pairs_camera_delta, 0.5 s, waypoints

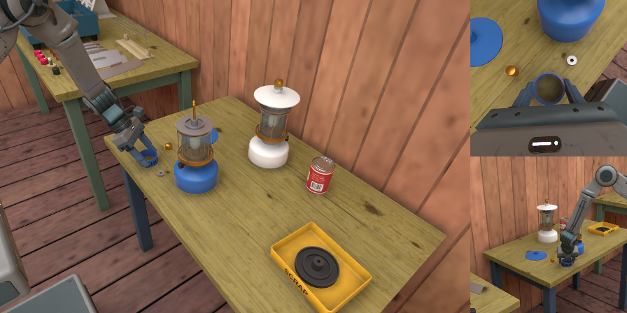R -277 -1 990, 49 72 49, -12 62 -78, 61. Base. Camera 661, 5 -77 -63

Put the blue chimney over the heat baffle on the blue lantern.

position x=+8 y=-28 z=-26 rotation rx=-0.1 ry=+0.5 rz=+0.4 grip=-4
